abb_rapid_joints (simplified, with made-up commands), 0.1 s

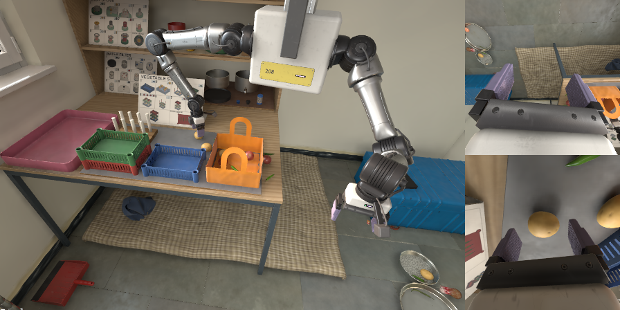R joints -7 86 -86 122 -5 -35 139, 23 -443 67, 0 0 -100, 71 71 0, 84. L joints 39 31 -26 93 45 -115 27, 550 301 287, 0 0 -100, 0 -100 0, 94. Torso joints 479. Base. Camera 1028 92 813, -74 -23 -63, -33 94 4
T_ROB_R: MoveAbsJ [-7.3,86.5,-85.5,121.7,-5.1,-35.1,138.8], v10, fine, tool0;
T_ROB_R: g_MoveTo 84.0;
T_ROB_L: MoveAbsJ [39.2,31.3,-26.2,93.1,45.1,-115.2,26.5], v10, fine, tool0;
T_ROB_L: g_MoveTo 94.0;
Set_torso [479.3];
Set_base [0.0,0.0,0.0];

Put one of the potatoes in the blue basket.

T_ROB_R: MoveAbsJ [-7.2,82.7,-85.1,117.1,-4.4,-34.3,137.9], v200, fine, tool0;
